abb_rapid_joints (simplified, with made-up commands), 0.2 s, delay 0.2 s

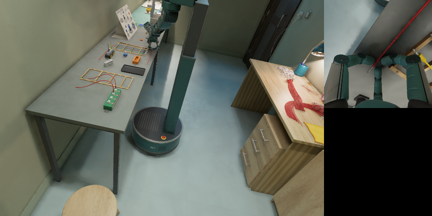R joints 65 46 43 -39 -99 -78, 231 -494 797, 0 0 -100, 99 17 0, 19, tips 0 -18 135, 15 9 135, -16 9 135. Torso joints 645. Base. Camera -4 1475 1620, 0 -78 -62, -98 -13 16
MoveAbsJ [65.4,45.9,43.0,-38.9,-98.8,-77.9], v10, fine, tool0;
g_MoveTo 19.2;
Set_thumb [0.0,-18.5,135.3];
Set_index [14.8,8.5,135.3];
Set_middle [-15.7,9.1,135.3];
Set_torso [645.2];
Set_base [0.0,0.0,0.0];

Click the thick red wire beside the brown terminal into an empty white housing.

MoveAbsJ [65.4,45.9,42.9,-38.8,-98.7,-77.7], v10, fine, tool0;
g_MoveTo 7.0;
Set_thumb [0.0,-14.0,133.9];
Set_index [9.1,5.7,132.4];
Set_middle [-10.6,5.9,132.6];
